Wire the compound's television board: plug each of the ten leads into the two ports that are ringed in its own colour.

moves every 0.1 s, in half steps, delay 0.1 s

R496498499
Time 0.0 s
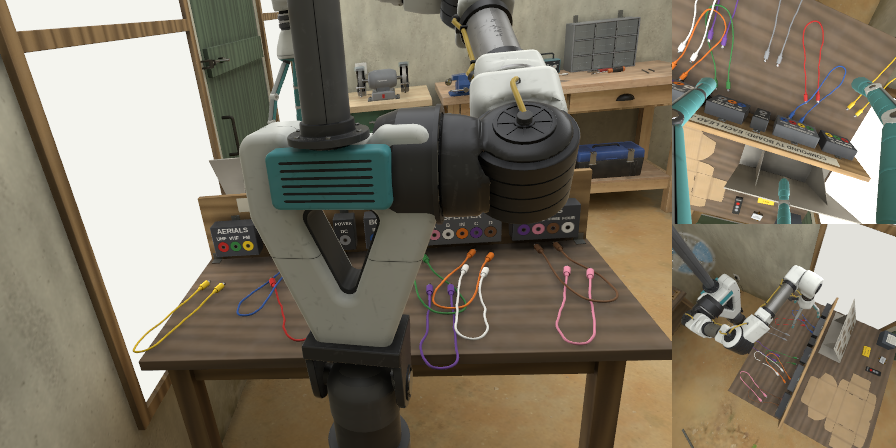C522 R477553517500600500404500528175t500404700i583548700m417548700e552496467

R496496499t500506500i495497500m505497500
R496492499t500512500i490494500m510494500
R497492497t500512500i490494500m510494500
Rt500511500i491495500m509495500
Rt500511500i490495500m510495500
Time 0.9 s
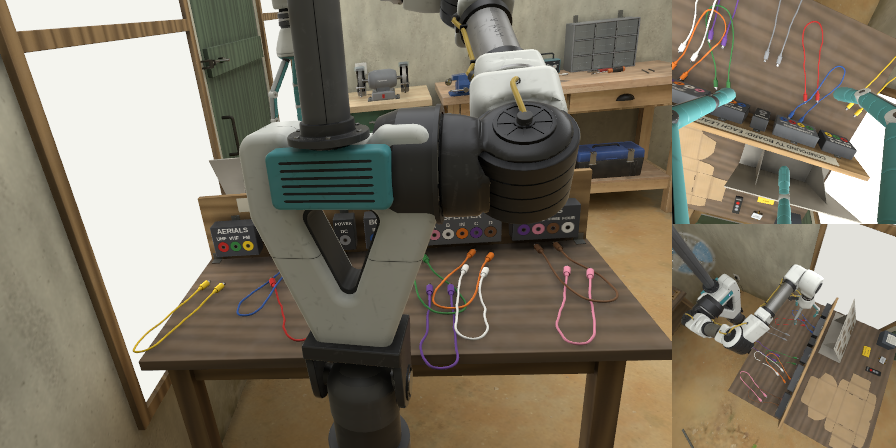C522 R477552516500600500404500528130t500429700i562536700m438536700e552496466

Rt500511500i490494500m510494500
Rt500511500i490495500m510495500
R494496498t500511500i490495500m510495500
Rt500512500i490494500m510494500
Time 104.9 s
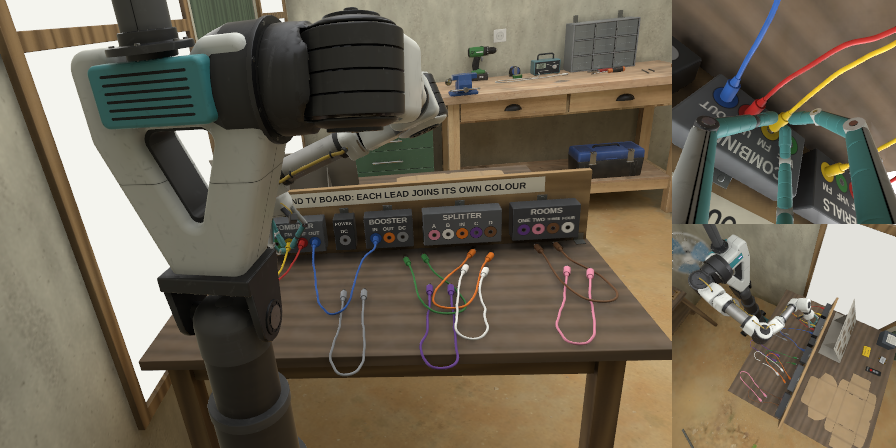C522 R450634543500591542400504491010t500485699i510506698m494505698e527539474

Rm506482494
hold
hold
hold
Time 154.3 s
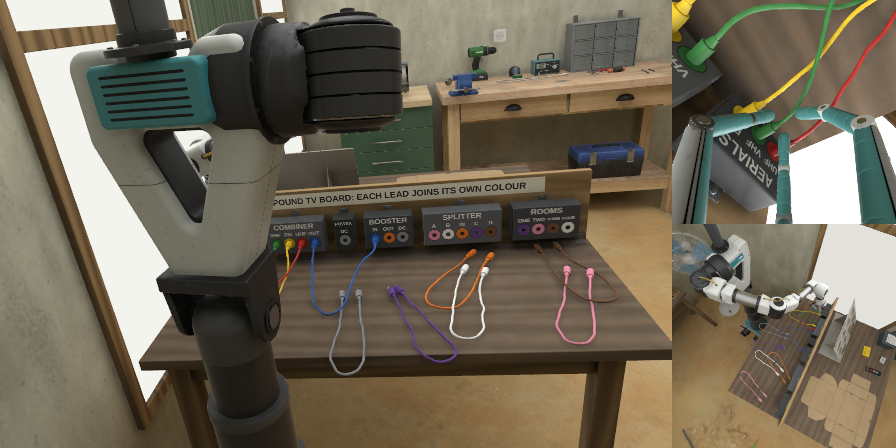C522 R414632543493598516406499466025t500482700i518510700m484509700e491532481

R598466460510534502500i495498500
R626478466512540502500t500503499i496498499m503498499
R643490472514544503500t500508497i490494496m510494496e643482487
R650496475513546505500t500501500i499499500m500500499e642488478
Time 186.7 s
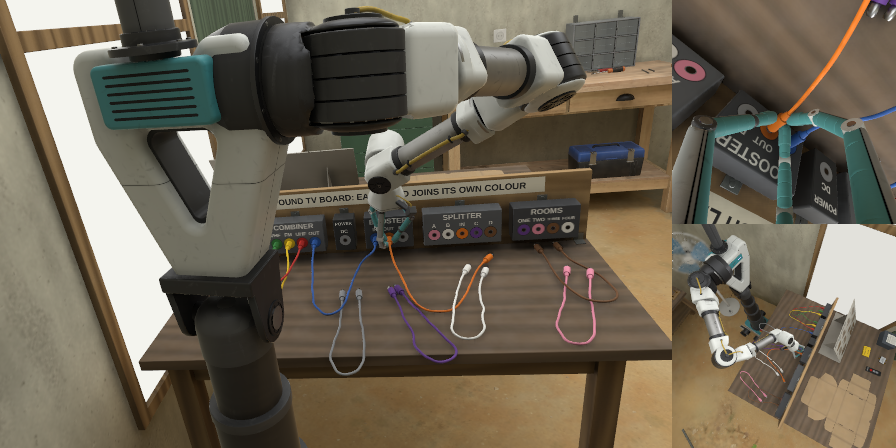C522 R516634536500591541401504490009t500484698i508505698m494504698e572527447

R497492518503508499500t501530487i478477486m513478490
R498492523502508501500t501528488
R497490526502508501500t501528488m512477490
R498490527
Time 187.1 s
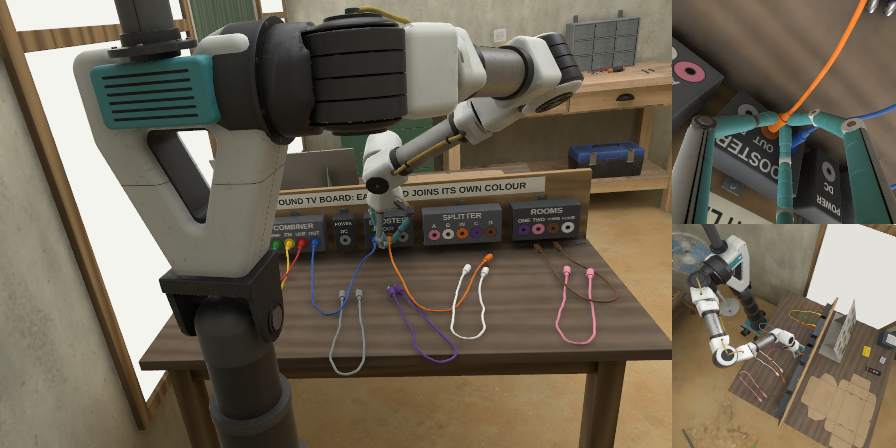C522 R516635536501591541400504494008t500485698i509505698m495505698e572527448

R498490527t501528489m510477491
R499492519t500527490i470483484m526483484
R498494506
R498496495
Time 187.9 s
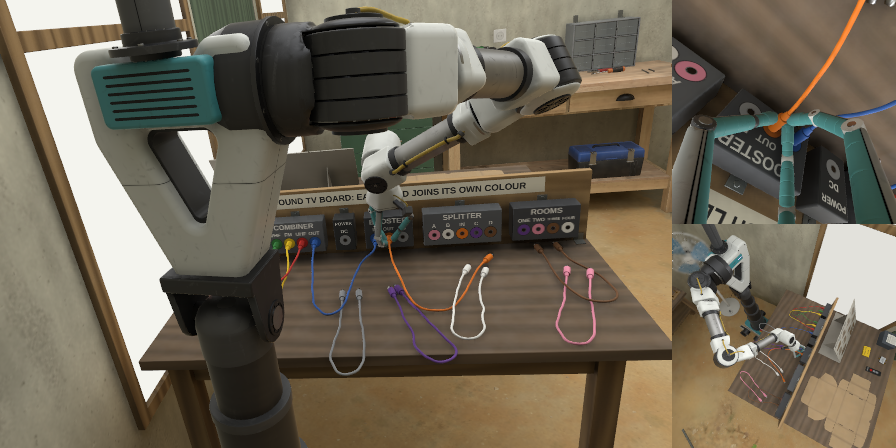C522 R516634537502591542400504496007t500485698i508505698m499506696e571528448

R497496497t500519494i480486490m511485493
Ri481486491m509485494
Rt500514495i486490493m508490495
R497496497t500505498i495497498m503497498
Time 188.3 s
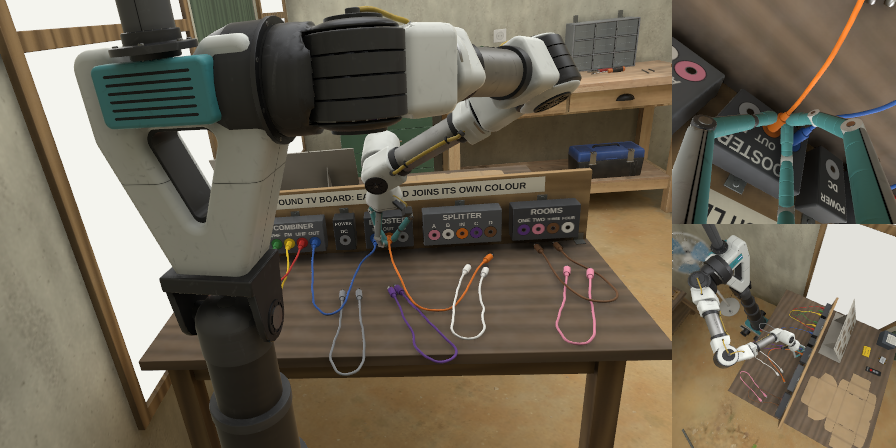C522 R516634537502591542400504496008t500484698i508505698m498505696e571527449

R498496495t500500499i500501500m500501500
Rt500499500i501501500m499501500
R498494493t500499500i502501500m499501500
R498486489t500499500i502501500m499501500
R501476481502504501500t500498501i502500501m494499502
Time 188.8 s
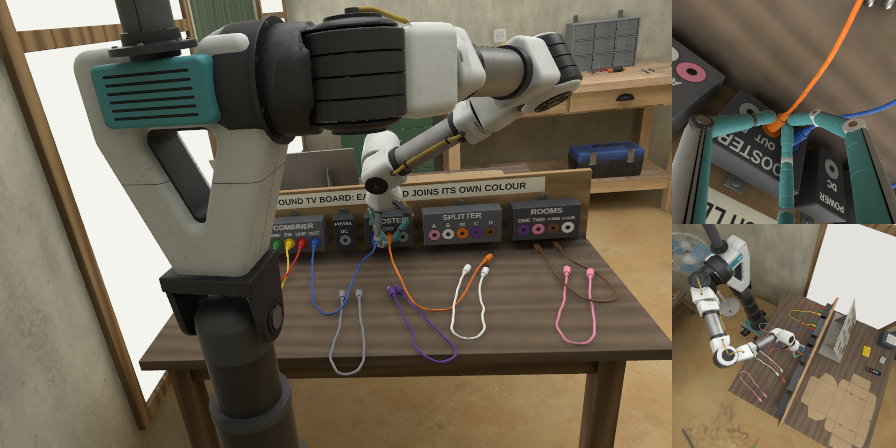C522 R516634537502591542400504496011t500482698i510506698m497506697e572527448

R506468466503512503500t500508498i489493496m504493498
R516466451506522507500t500518494i476486489m518486491
R532470437508532507500t500501501i504502501m493503502
R545478431509540510500t500495504
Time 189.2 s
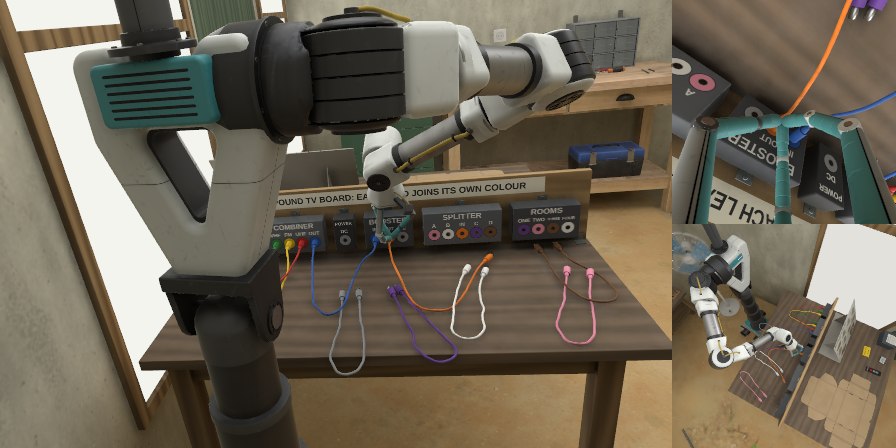C522 R517629532503590544400502503000t500491696i504500696m496500696e575526444

R561486433511544510500m492507503
R570492438513546511500i504503502
R577496441513546511500i501501501e544516410
R579498442512546513500e539510412
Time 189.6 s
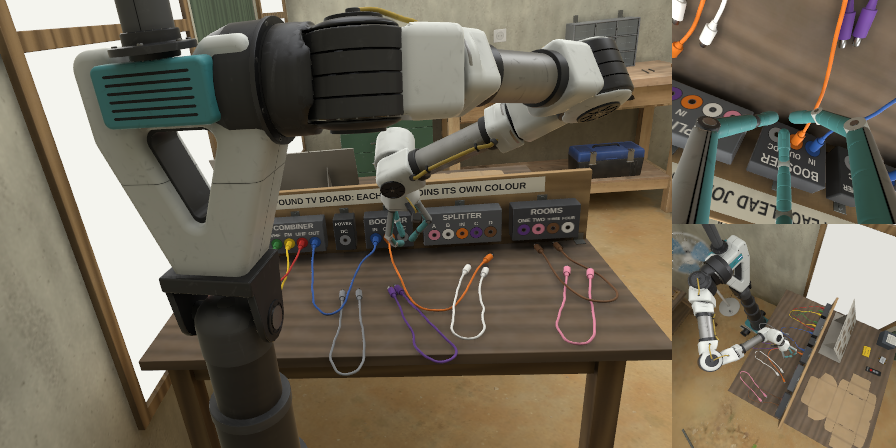C522 R527627522509588547404496526016t500485700i513507699m488507699e582529432

R579498442512548513500
R579498442513548511500
R578498444513548511500
R577504448513548511500
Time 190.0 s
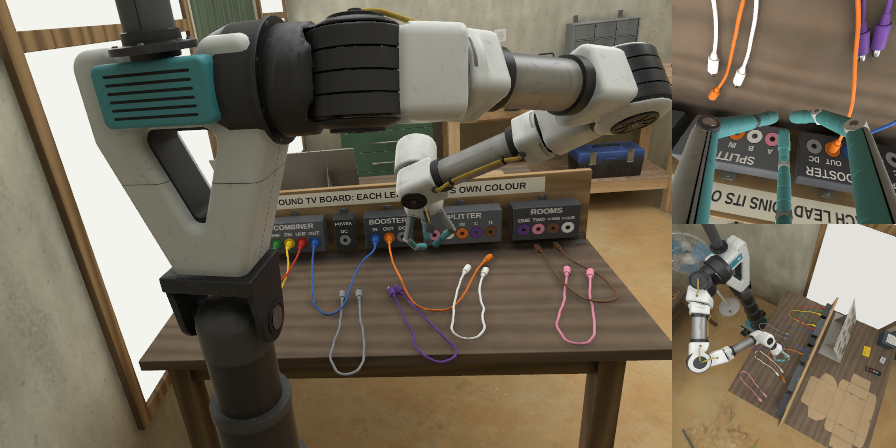C522 R540627513515585550414487549016t500485700i513507700m488507699e588531419

R572518461513546511500
R563536474513546511500
R552548487511542510500
R542552496509536510500e496524494
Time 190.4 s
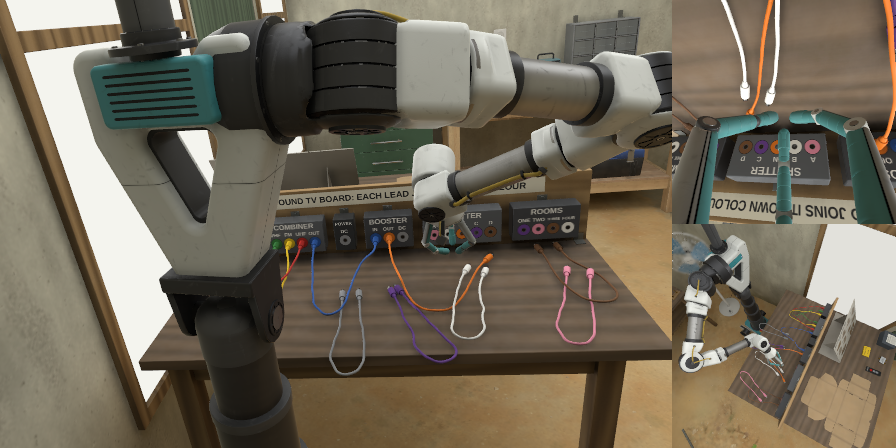C522 R552631508523583551430478567016t500485700i513507700m488507699e591533409

R530542500508528507500
R520532503505520504500
hold
R504508501502506501500
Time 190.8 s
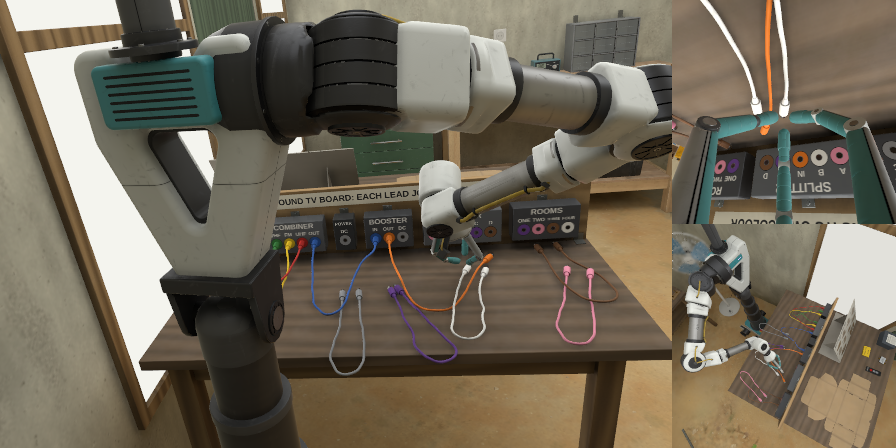C522 R558638508527582550442472576016t500485700i513507700m488507699e590537409

hold
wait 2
R497496497
R497496497500498500500
hold
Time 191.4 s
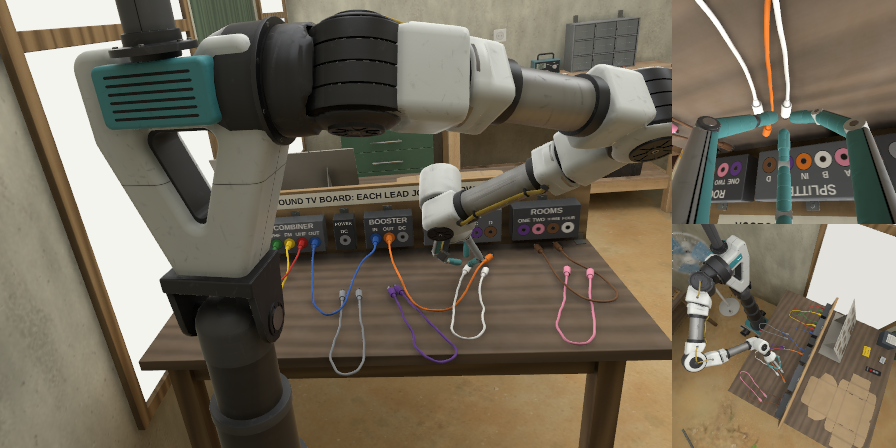C522 R558638508528582550443472577016t500485700i513507700m488507699e590538409

hold
R496498499
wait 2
R498498499502500501500
hold
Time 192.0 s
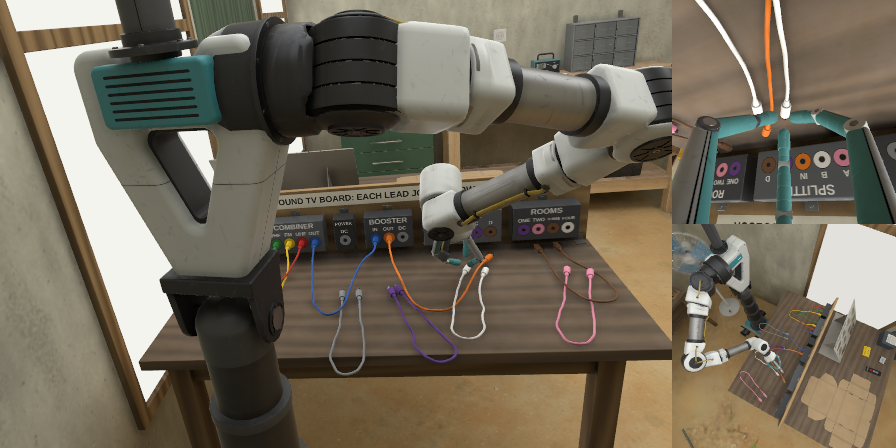C522 R558638508527582551442472577016t500485700i513507700m488507699e590538409

hold
hold
R505508498500502500500
R514518497
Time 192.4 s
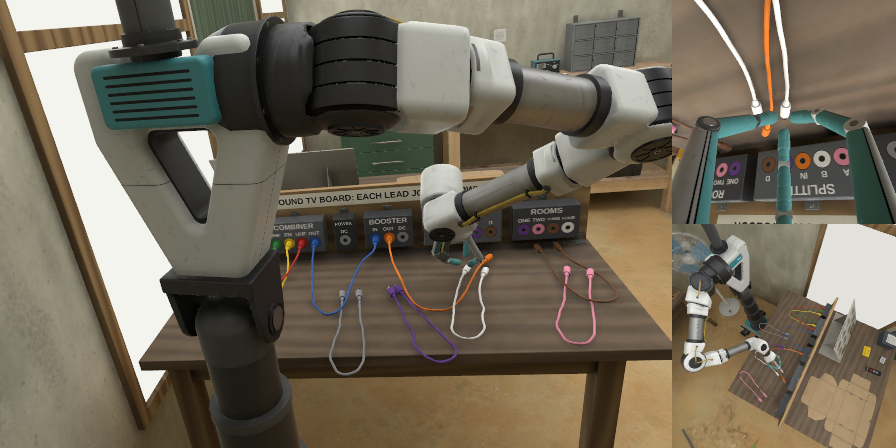C522 R558638508527582551442471576016t500485700i513507700m488507699e590538408

R523534496
R525542495
R521540495
R512532496t500504500i498499500m502499500
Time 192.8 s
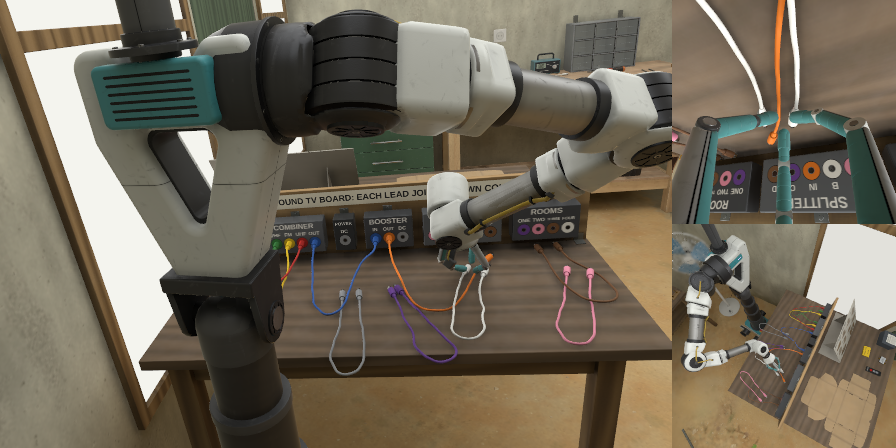C522 R562644507527582551443471577016t500485700i513507700m488507699e589539408

R505522498t500506500i496497500m504498500
Rt500506500i496497500
R498506499t500506500i496498500m504498500
Rt500506500i496498500m504498500
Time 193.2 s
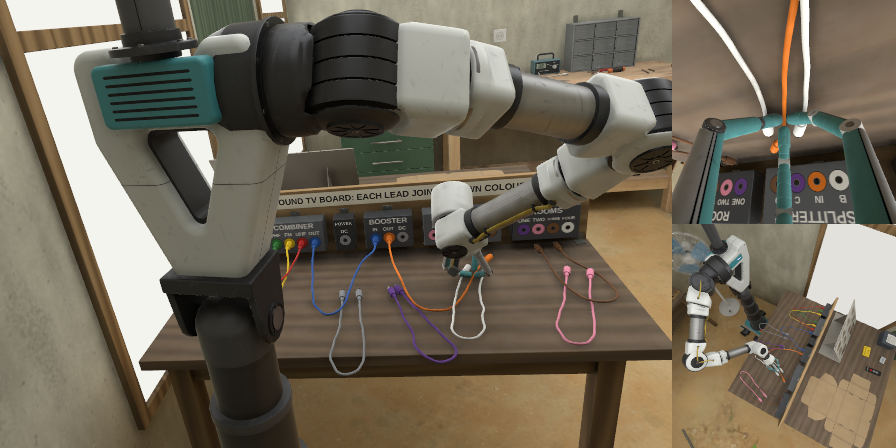C522 R563647507527582551443471577004t500493700i508505699m492505699e589541408

R497502497t500505500i496498500m504498500
R494500493t500506500i496497500m504497500
R489498483t500506500i495496500m504497500
R483496472t500506499i495495499m505496499
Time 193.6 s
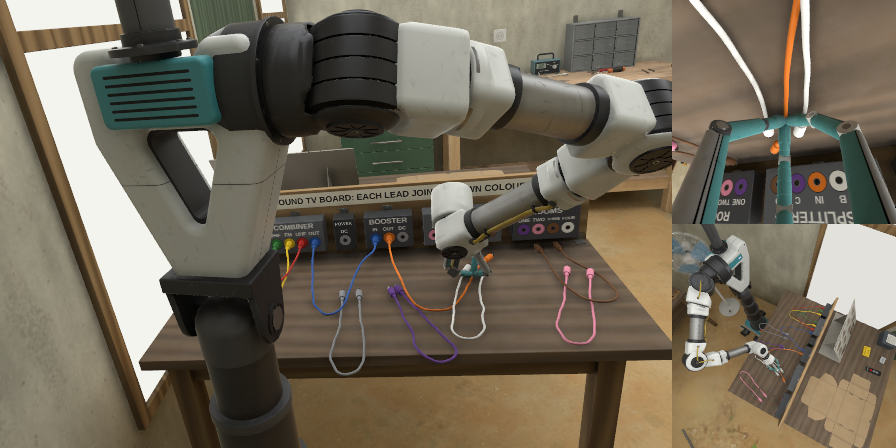C522 R563647507527582551443471577000t500496701i506505701m494504700e589541407

R479498464i494494499m506496499
R481498465t500499498i497496498m502498499e506492485
R486498475t500493498i502499498m497501499e503494491
Rt500486497i509502497m492504498
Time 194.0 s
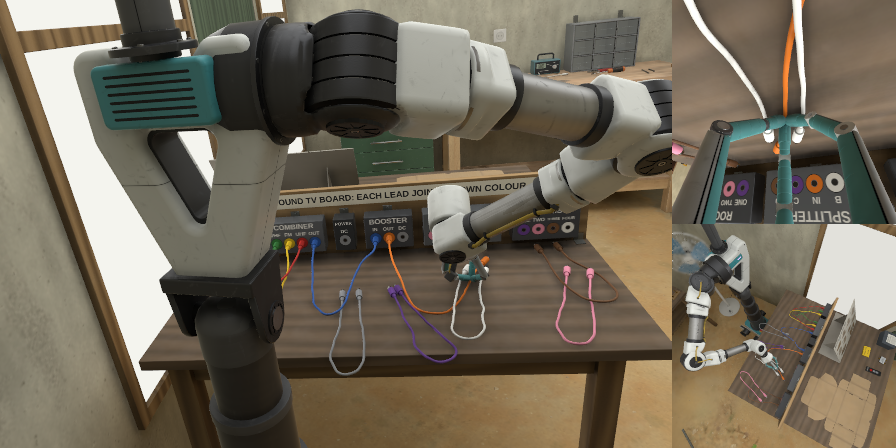C522 R560647502527582551443471577000t500495701i506505701m494504701e589541405

R496496494t500480498i514507498m488507499
R499494497t500480499i512507500m489506500
R503490503496496500500t500485500i508505501
R507488509493490502500i505503501
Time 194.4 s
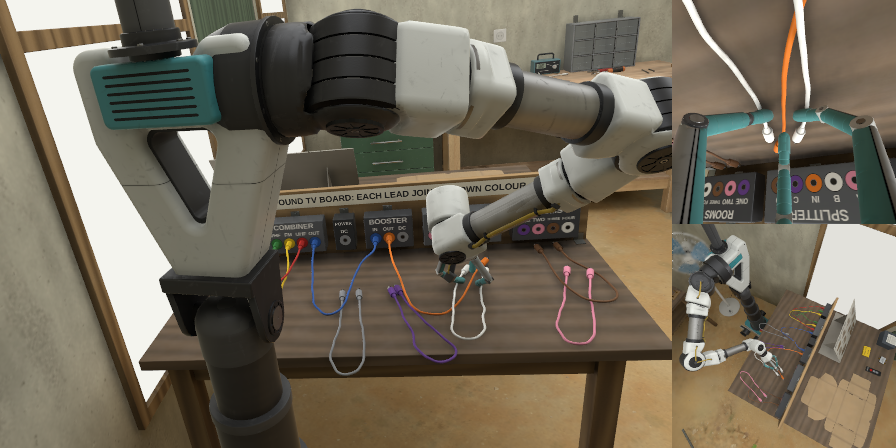C522 R560647501527582551443471577030t500476697i518510699m482510700e590541405

R516480521486480503500t500498501i497498499m505497498
R525472531482470504500t500507501i490494498m511493497
R531472543479464505500t500513499i485491496m515491495
R535480549477460504500
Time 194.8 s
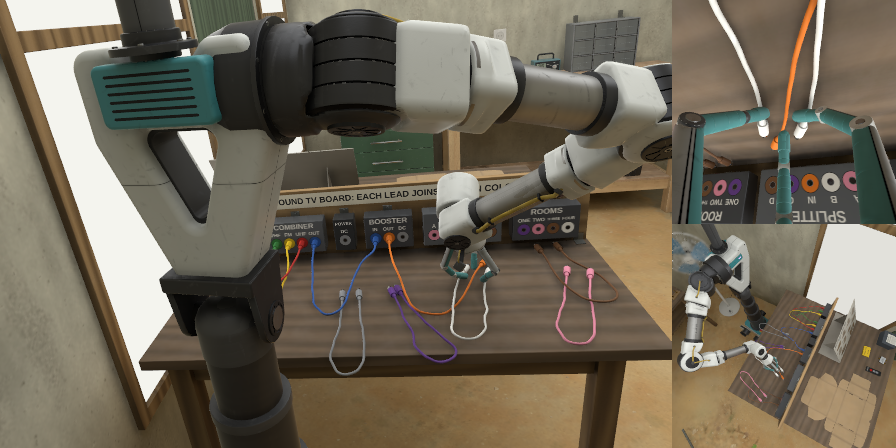C522 R562644504521586547435476572022t500476698i514508698m489506697e591537405

R538488553477458504500t500497502i508505503m489507503
R539490555477458504500t500496503
R539490557477458504500t500496502
R537490554477460504500i504502500e484448577
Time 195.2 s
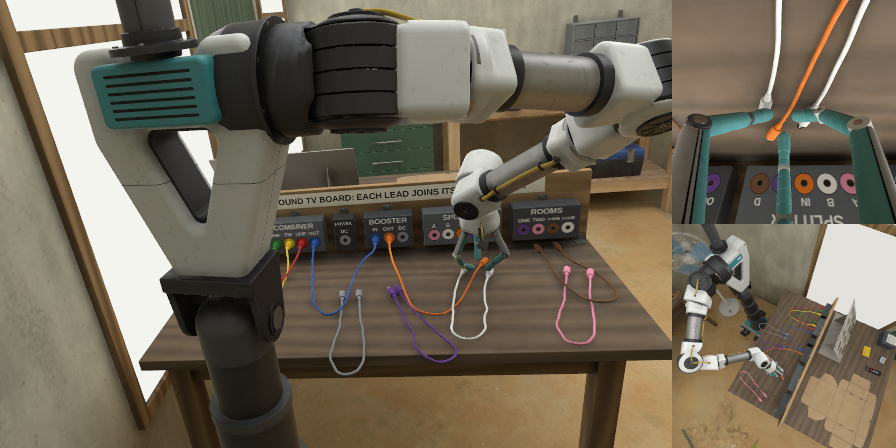C522 R568643513507592538420483557030t500478700i518511700m481511699e591528412

R534490551477464504500m499500500e480456578
R528492545482468504500e478464571
R520492533486476503500
R513494522489482502500
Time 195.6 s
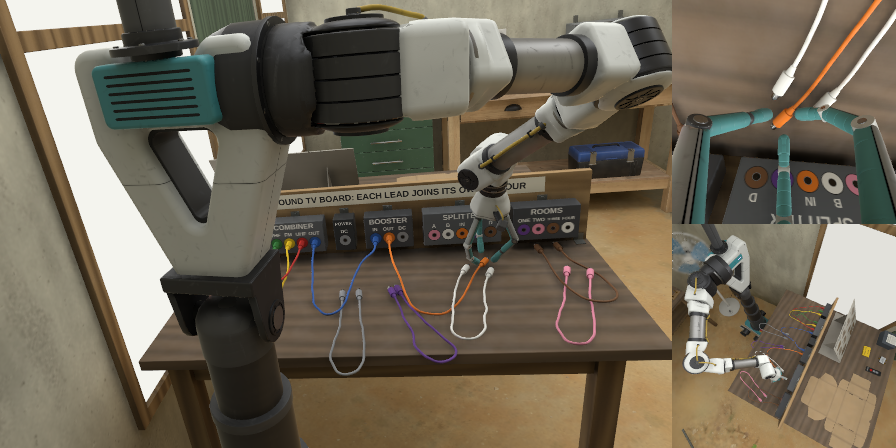C522 R573643519500596530412486545032t500477700i519511699m481511699e589523421

hold
hold
hold
hold
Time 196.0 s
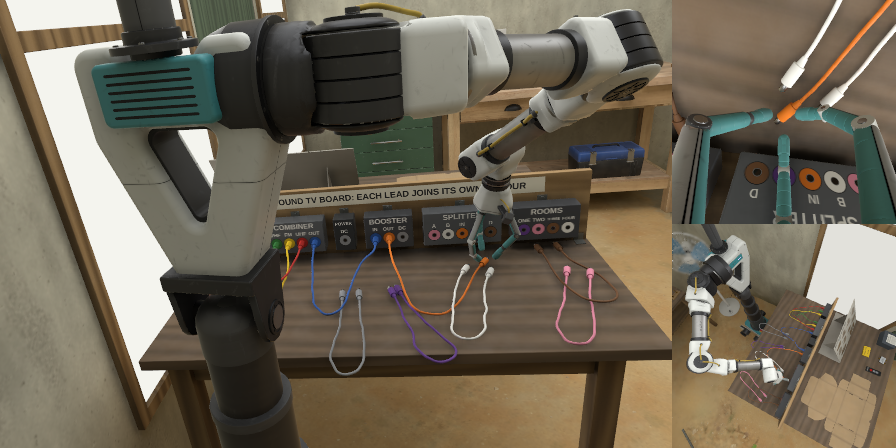C522 R574643521497597526409487540032t500477700i519511699m481511699e587521426

hold
R488502493501506498500
R479508488501512498500
R477520487501514498500
R483526489t500503500i498499500m502499500
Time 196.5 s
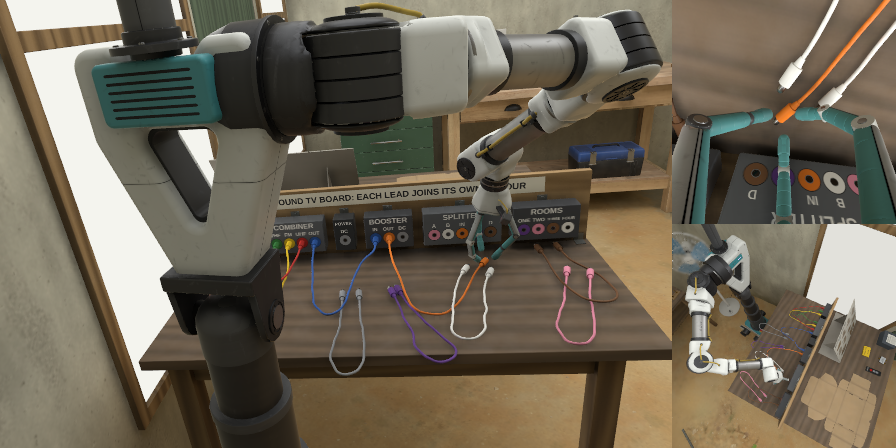C522 R573643521498597526410487542032t500477700i519511699m481511699e587521426

R489524494t500505500i496498500m504498500
R492516497t500505500m504498500
Rt500505500i496498500m504498500
R496504499t500505500i496498500m504498500
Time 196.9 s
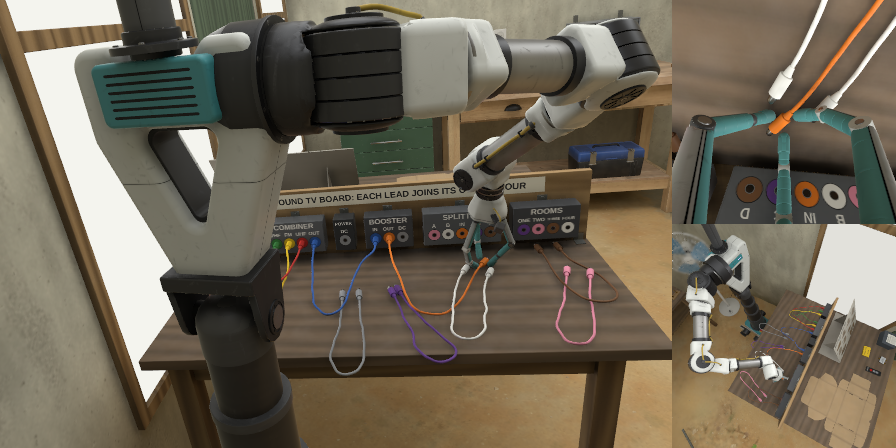C522 R571647520500597526412488546024t500482699i516509699m484509699e586524427

R496504499t500505500m504498500
Rt500500501i501500500m504497500
Rt500503499i496497499m504497498
Rt500511496i487491495m513492494
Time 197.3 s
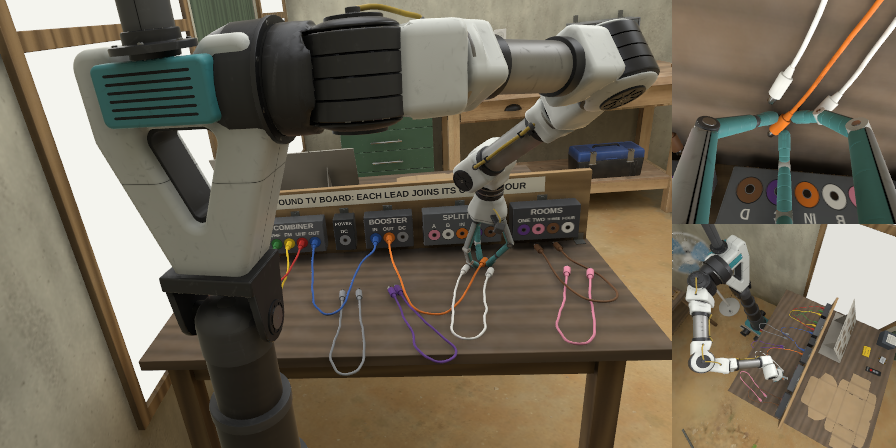C522 R571647520500597526412488546018t500485700i514509699m487508700e586524427

Rt500518493i478486491m521487490
Rt500519493i480486491m520486491
R496498499t500519493i482486491m514486493
R496482499500498500500t500518493i483486491m511485494
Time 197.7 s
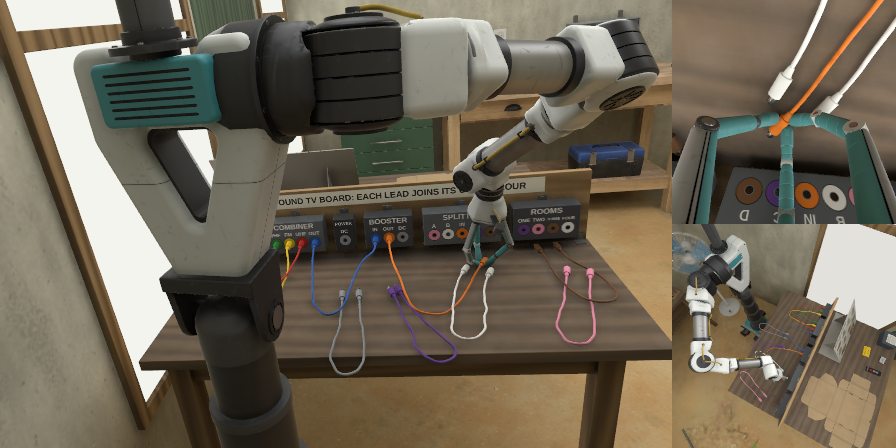C522 R571648520500597526412488546009t500487698i509507698m495507697e586524427

R494464498500494500500i484485491m510485494
R492448499501480496500t500515495i488487494m506486496
R487440500501468492500t500512496i492489496m502488498
R483442500500456489500t500513496i493489496e507480486
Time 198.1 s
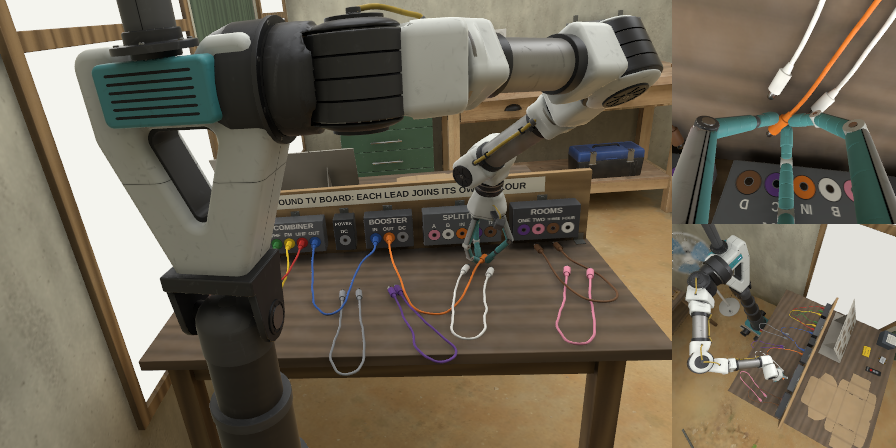C522 R571643520500596526410488541008t500486699i507507697m494507697e587521425

R479446505500452487500t500515495i496490497m503488497e505486491
R471458509500450487500
R465470515500450487500t500517494i497490497
R461482520500454489500
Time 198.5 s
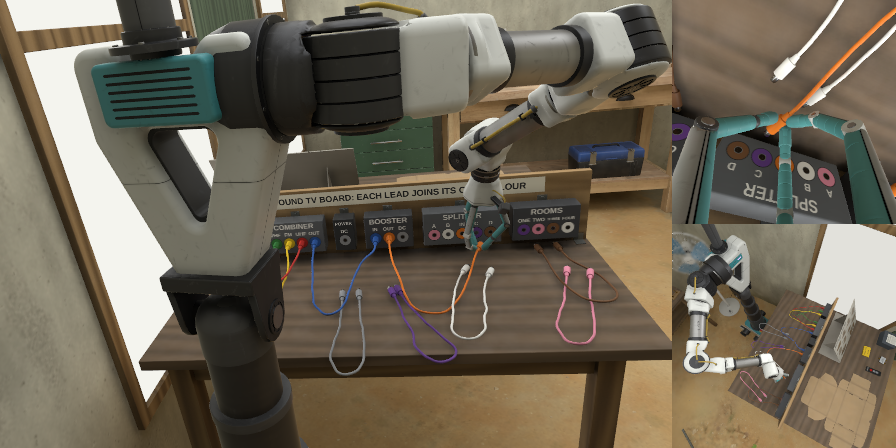C522 R568636520499596526402494520008t500486699i506506697m493505698e588519424

R462492522499460491500m502488497
R470498523500472494500
R481498523500482496500i498489497
R489498517
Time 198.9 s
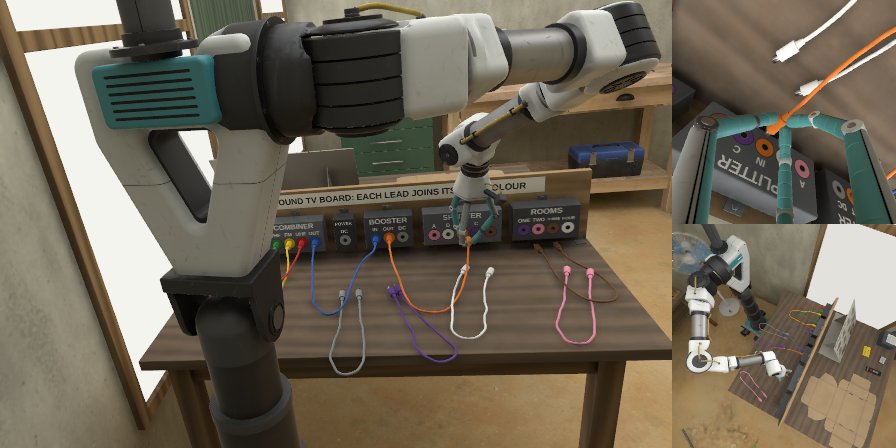C522 R563634524498597526400499497008t500486699i506506697m493505698e586519429

R494496511501496498500
Ri499488497m501488497
hold
hold
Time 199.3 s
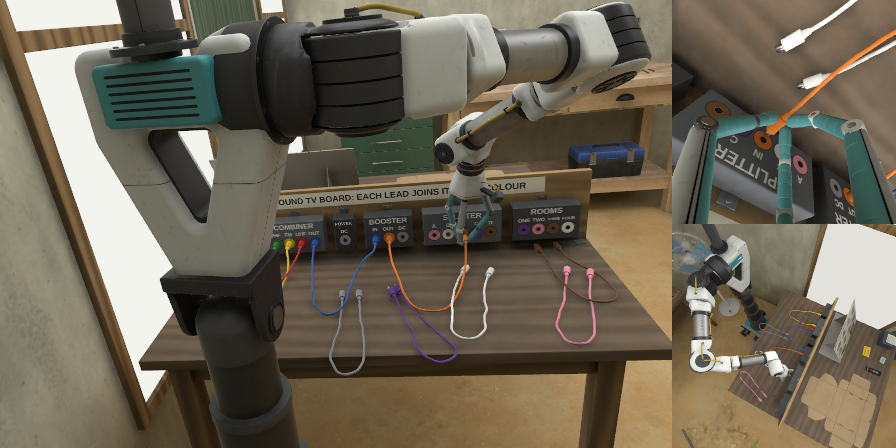C522 R562634526498597526400500494008t500486699i507506697m493505698e585519430

hold
R498498499496496500500
R497496503492492499500
R497494508489490500500
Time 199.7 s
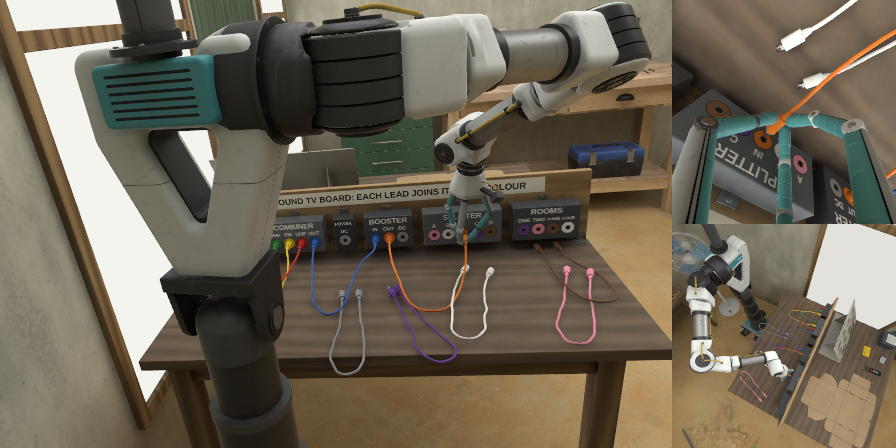C522 R562634526498597526400500494008t500486699i507505697m493505698e585519430

R497494509489490500500
R497494514t500518493i500489498m502488497
R499496515
R498496516500498500500
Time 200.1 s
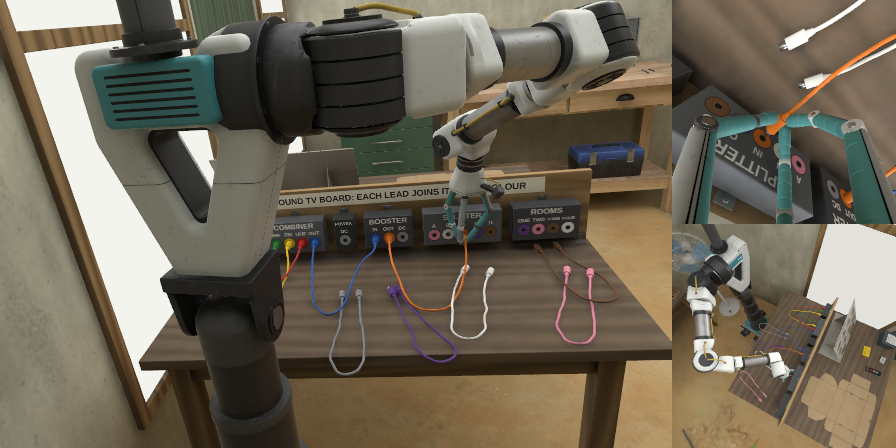C522 R562634527497598520401499489008t500486699i507505697m493505698e583518434

R499496515504500500500t500516494i499489498
R498496510513500499500
R498496506518500498500
R499496502520500497500t500508498i492495496m509495496e516502470
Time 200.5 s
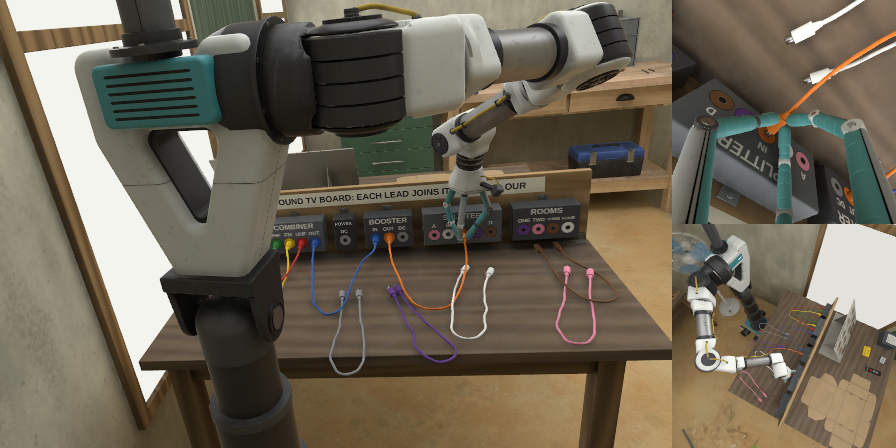C522 R562634530497597523401500488001t500494695i508500697m493500697e583519434

R498498499516500497500t500504500i490500497m510498497
R496498499511500500500t500506499i489498496m512497496
R496498499t500507499i489495496m512495496
Rt500496503i501502503m499501503
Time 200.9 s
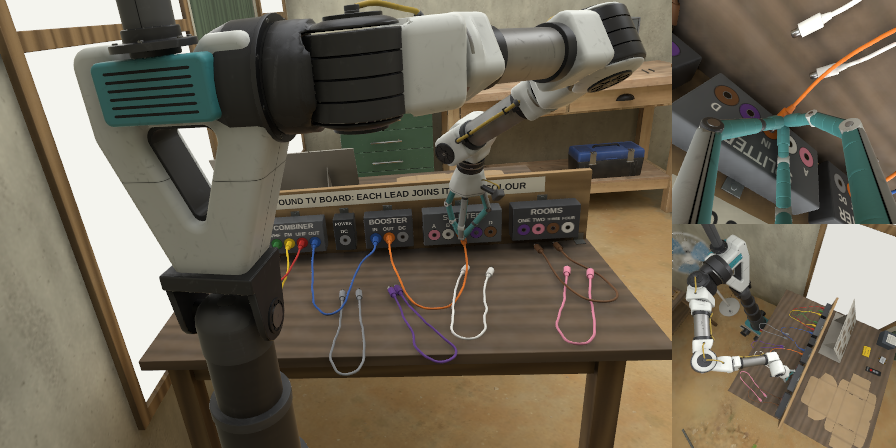C522 R562634531498595531401502488000t500495696i506502697m495502697e584519431

Rt500497503m499500503
Rt500500502i499500502m501499501
Rt500503501i497498501m504498500
Rt500504500i496498500
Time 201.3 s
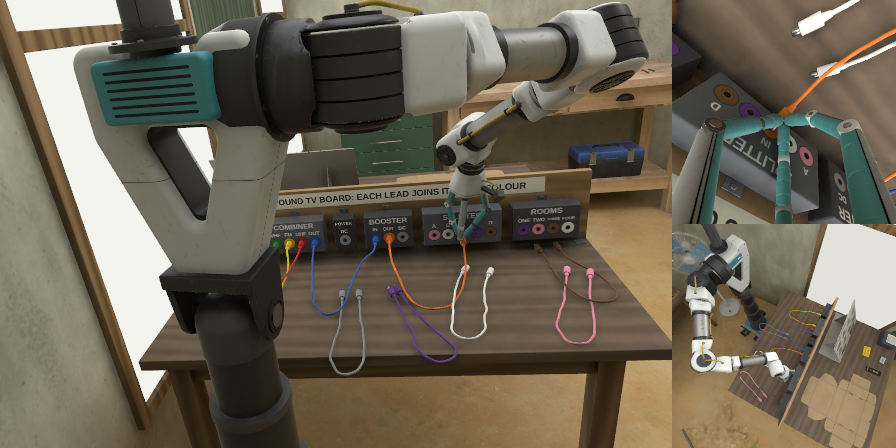C522 R562634531497595531401501488001t500493699i506503700m494503700e584519431

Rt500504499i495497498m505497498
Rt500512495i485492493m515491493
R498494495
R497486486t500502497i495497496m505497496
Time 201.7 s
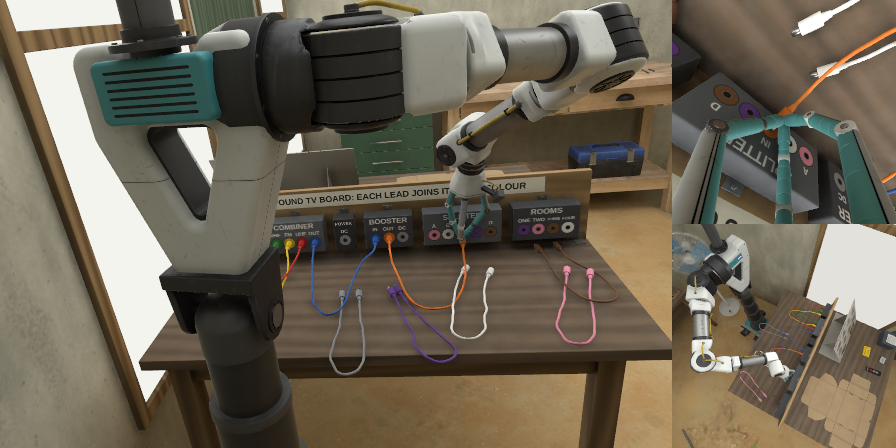C522 R562634531497595531401501488000t500494700i505503700m495503700e584519431

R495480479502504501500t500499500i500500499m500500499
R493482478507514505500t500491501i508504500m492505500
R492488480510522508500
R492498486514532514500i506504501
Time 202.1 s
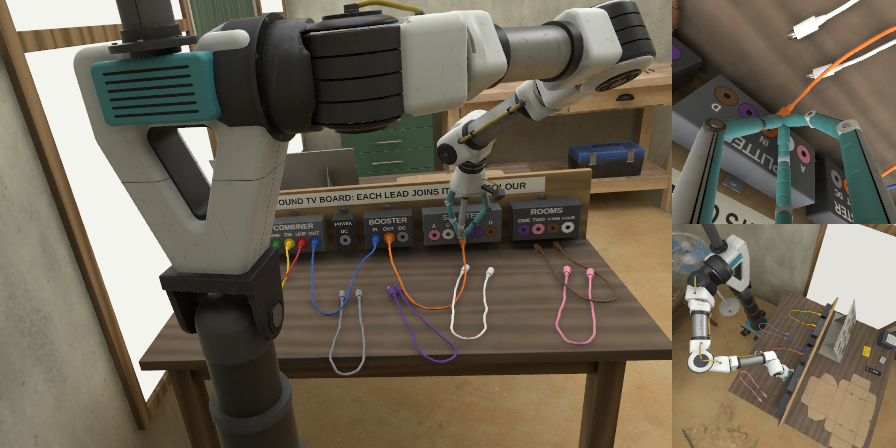C522 R562631529498594533400500492007t500489699i509505699m491505699e587518426

R492504488515536516500m498501500
R490506492517540517500
R490506492519542518500
R490508492520542516500
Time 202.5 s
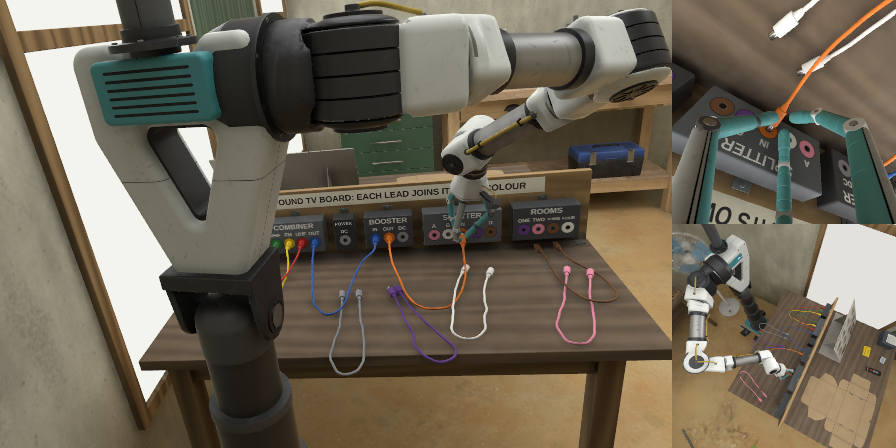C522 R561632528497592540401493508015t500486700i512507700m488507699e588522422

R490508492520542516500
R490508492520542516500
R490508492519540518500
R490506492518536515500
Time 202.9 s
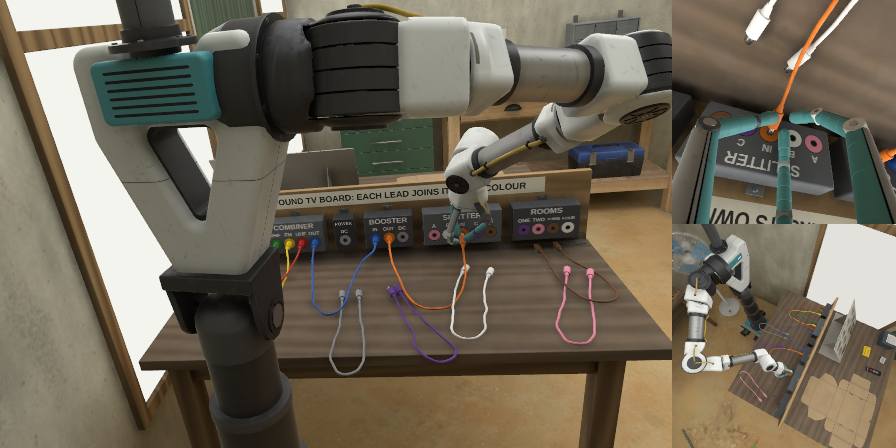C522 R560633527500587550407482531015t500486700i512507700m488507699e590530414

R491504495515530512500
R493504495512522509500
R494502498508516507500
hold
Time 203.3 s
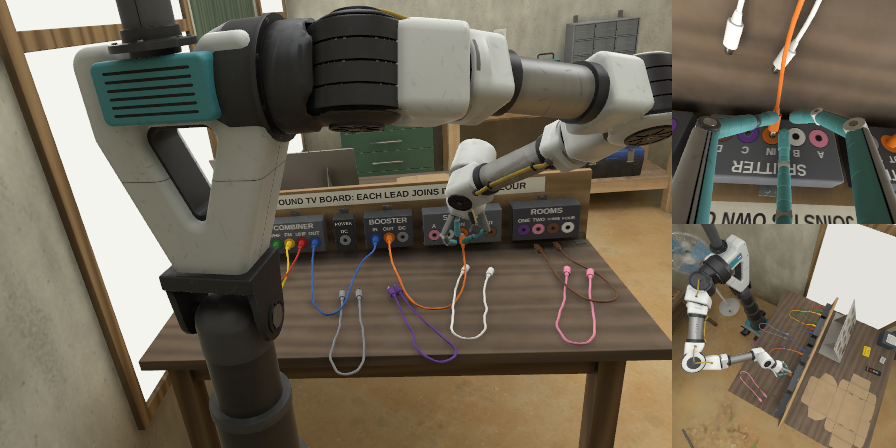C522 R559634527503583556414473544015t500486700i512507700m488507699e590535411

hold
hold
hold
hold
R502490488500496500500
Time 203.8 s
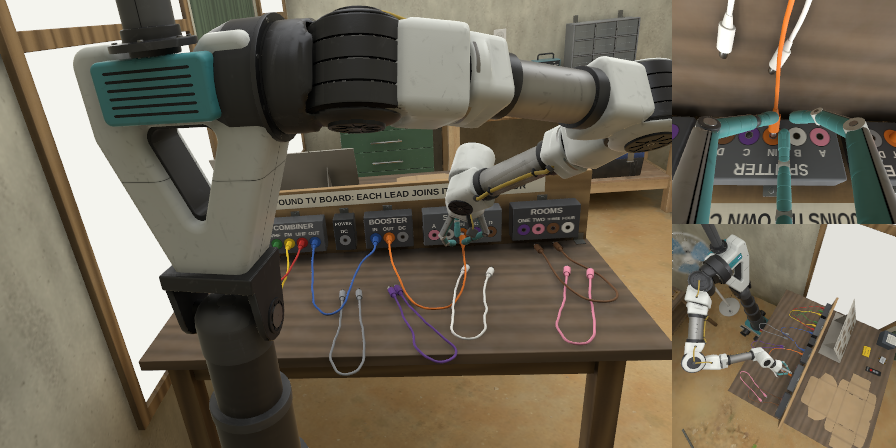C522 R559634527503582557416471546015t500486700i512507700m488507699e590535410

R506482477501492498500
R509476471501490498500
R509476471501490498500
R505482481
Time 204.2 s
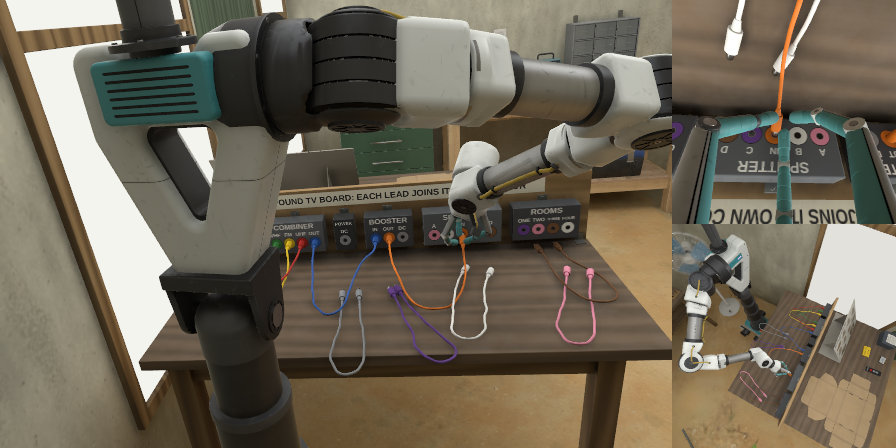C522 R560632524502582558414471543015t500486700i512507700m488507699e591533406

hold
R498494495
hold
hold
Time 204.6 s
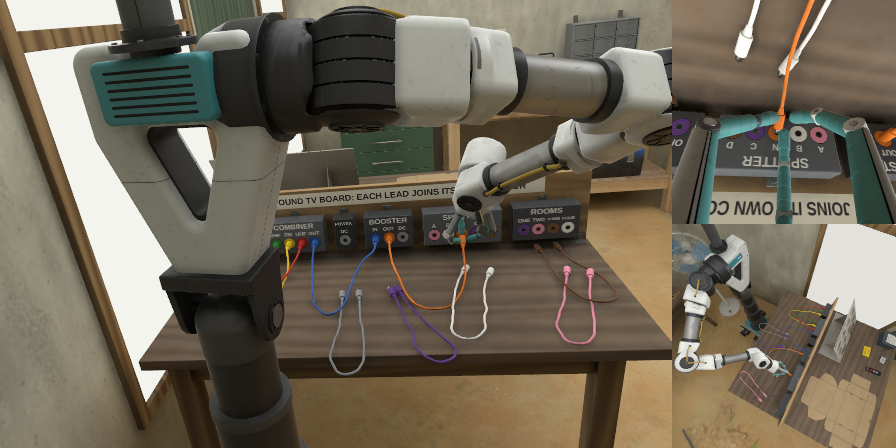C522 R561631523500582558413472541015t500486700i512507700m488507699e592532405

R497516508500506500500
R497536518499512502500e489520530
R495562530499518502500
R498574535500520500500
R496572528500518500500
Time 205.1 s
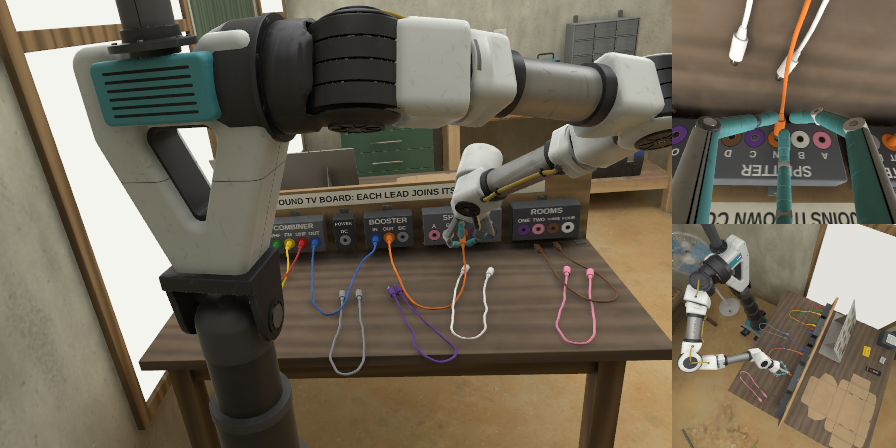C522 R561635525503582557415471545015t500486700i512507700m488507699e590534408

R498558516t500503500i497498500m502499501
R497538508t500506500i495497500m503498501
R499522504
Rt500506500i495497500m501499502
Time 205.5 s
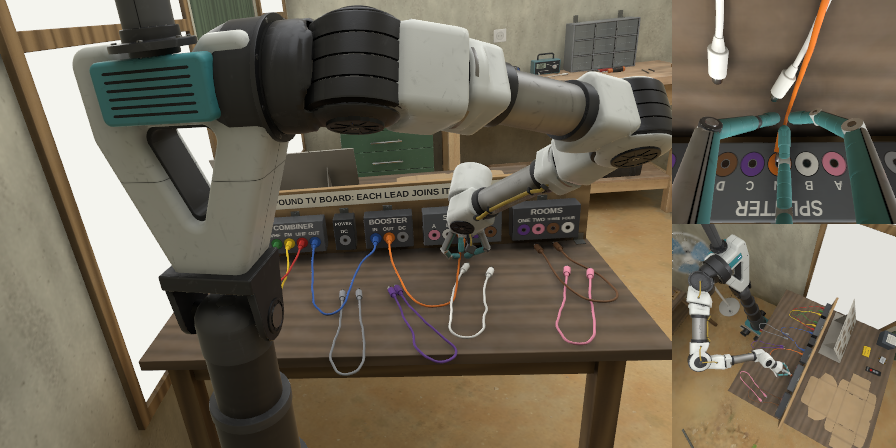C522 R561646528507582557419471551005t500490700i509505700m494504698e587542414

R497504501t500506500i495497500m502499502
R499500497t500506500i496497500m502498501
R499500491t500507499i495497500m504497500
R498498471t500507499i495496500m505496500
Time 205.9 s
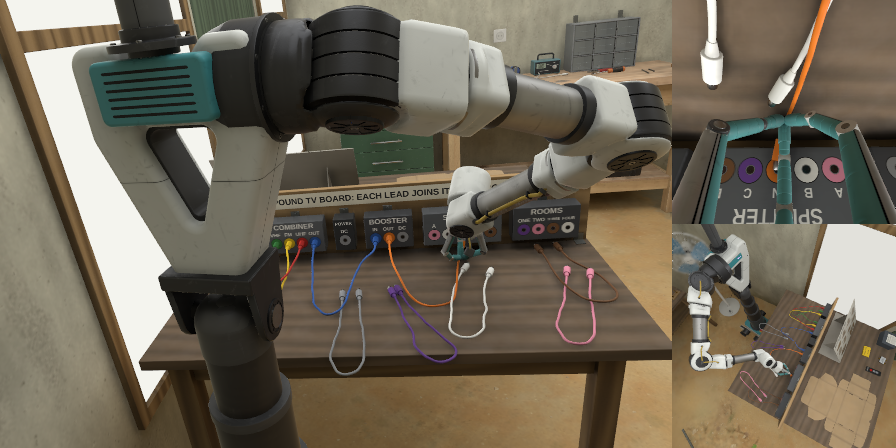C522 R561647528507582557419471551000t500494701i506504700m496503700e586542414

R493496449t500507499i494496499m506496499
R490496424t500506498i496496498m506496498
R487498410t500511496i490492495m512492495
R488498417t500515494i484489492m517489492
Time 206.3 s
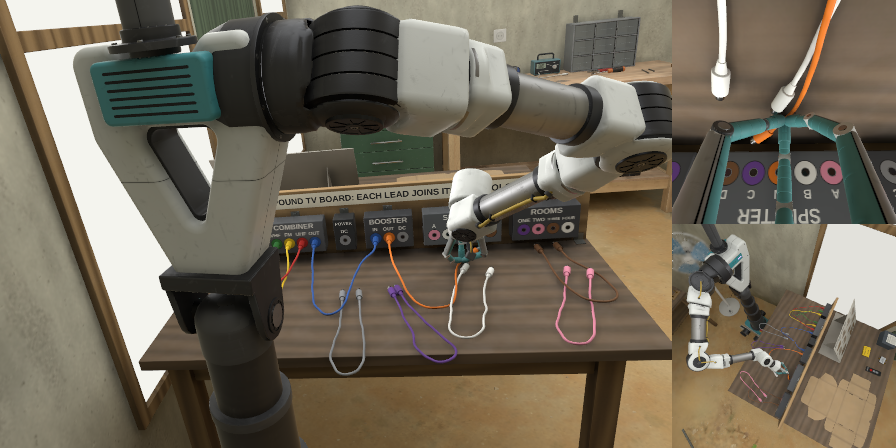C522 R560646521507582557419471552000t500496701i505504701m495504702e589542407

R490498434t500516493i482488491m518488491
R492498459t500507495i490493494m510493493
R493496478t500492498i505501498m496501497
Rt500482499i514507499m486507499
